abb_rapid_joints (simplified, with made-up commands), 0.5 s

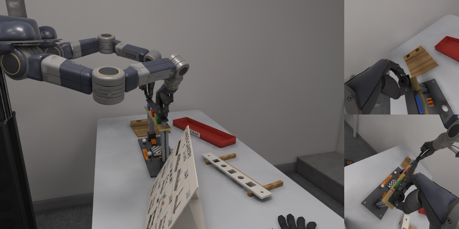R joints 27 79 -78 59 109 -82 -72, 551 -86 1025, 1 0 -100, -18 98 0, 28, tips 15 25 124, 24 67 125, 7 67 125, -10 43 56, -22 42 51. L joints 25 95 -105 68 77 -107 140, 547 263 1026, 0 0 -100, 18 -98 -1, 26, tips 15 -25 124, 24 -65 126, 6 -68 125, -10 -43 56, -22 -42 51. Torso joints 647. Base. Camera 334 -1144 1340, 22 93 -29, 97 -24 -2
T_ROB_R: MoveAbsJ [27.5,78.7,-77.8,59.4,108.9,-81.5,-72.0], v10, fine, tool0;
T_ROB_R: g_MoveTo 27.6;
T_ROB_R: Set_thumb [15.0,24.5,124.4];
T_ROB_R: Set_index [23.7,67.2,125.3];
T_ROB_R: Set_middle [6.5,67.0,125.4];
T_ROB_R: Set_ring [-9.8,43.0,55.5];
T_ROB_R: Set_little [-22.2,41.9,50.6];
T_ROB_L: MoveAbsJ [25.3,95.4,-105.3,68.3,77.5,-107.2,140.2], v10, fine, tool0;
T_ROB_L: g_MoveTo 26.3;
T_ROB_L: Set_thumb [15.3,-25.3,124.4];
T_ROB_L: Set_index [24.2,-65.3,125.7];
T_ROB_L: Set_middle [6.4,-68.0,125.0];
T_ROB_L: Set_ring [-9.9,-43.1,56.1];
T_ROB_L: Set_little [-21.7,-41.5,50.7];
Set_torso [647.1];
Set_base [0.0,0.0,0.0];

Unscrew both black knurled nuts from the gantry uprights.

T_ROB_R: MoveAbsJ [31.8,77.6,-79.0,67.0,105.1,-73.7,-58.7], v80, fine, tool0;
T_ROB_R: g_MoveTo 31.7;
T_ROB_R: Set_thumb [14.8,21.7,124.7];
T_ROB_R: Set_index [23.3,70.2,125.4];
T_ROB_R: Set_middle [6.6,70.4,125.7];
T_ROB_R: Set_ring [-9.9,43.2,55.2];
T_ROB_R: Set_little [-21.6,42.0,51.3];
T_ROB_L: MoveAbsJ [27.8,98.4,-108.6,75.4,76.3,-100.5,133.8], v60, fine, tool0;
T_ROB_L: g_MoveTo 30.1;
T_ROB_L: Set_thumb [15.6,-22.7,124.6];
T_ROB_L: Set_index [24.3,-67.9,126.0];
T_ROB_L: Set_middle [6.5,-71.3,125.4];
T_ROB_L: Set_ring [-10.0,-42.9,56.0];
T_ROB_L: Set_little [-21.0,-40.7,51.4];
Set_torso [649.4];
Set_base [0.1,0.0,0.0];
